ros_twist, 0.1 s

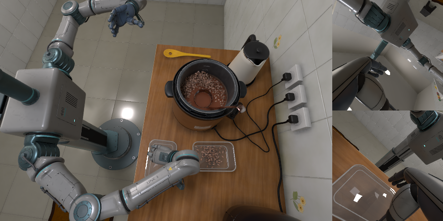R 517 -230 976, 7 10 -99, -97 24 -4, 93, tips 15 -10 122, 21 103 119, 4 105 123, -13 106 119, -28 101 99. L 406 269 1241, 35 -90 26, 94 35 -4, 93, tips 15 10 122, 22 -104 119, 4 -105 123, -13 -105 120, -28 -102 98. Camera 550 -272 1754, -1 33 -94, 100 -5 -2

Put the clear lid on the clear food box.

right_twist: {linear: {x: -0.021, y: -0.015, z: -0.083}, angular: {x: -0.34, y: 0.19, z: 0.27}}
right_gripper: {position: 0.093}
right_thumb: {thumb_x: 0.000, thumb_y: 0.000, thumb_z: 0.000}
right_index: {index_x: 0.000, index_y: 0.000, index_z: 0.000}
right_middle: {middle_x: 0.000, middle_y: 0.000, middle_z: 0.000}
right_ring: {ring_x: 0.000, ring_y: 0.000, ring_z: 0.000}
right_little: {little_x: 0.000, little_y: 0.000, little_z: 0.000}
left_twist: {linear: {x: 0.000, y: 0.000, z: 0.000}, angular: {x: 0.00, y: 0.00, z: 0.00}}
left_gripper: {position: 0.093}
left_thumb: {thumb_x: 0.000, thumb_y: 0.000, thumb_z: 0.000}
left_index: {index_x: 0.000, index_y: 0.000, index_z: 0.000}
left_middle: {middle_x: 0.000, middle_y: 0.000, middle_z: 0.000}
left_ring: {ring_x: 0.000, ring_y: 0.000, ring_z: 0.000}
left_little: {little_x: 0.000, little_y: 0.000, little_z: 0.000}
